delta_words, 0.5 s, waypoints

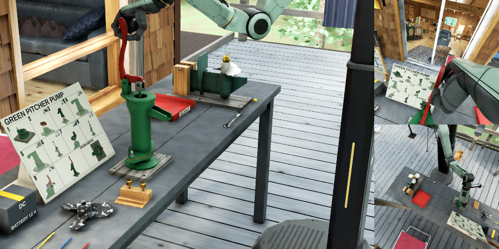R -203 524 1997, -26 91 -32, -87 -8 49, 1, tips 22 42 129, 24 72 130, 8 54 76, -14 52 67. Base. Camera 1761, 0 38 92, 100 -1 0

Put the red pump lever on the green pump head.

R left 2 down 10 near 4 tipaway 1 tipright 1 close 1t503517491i504482488m500500500r500500500
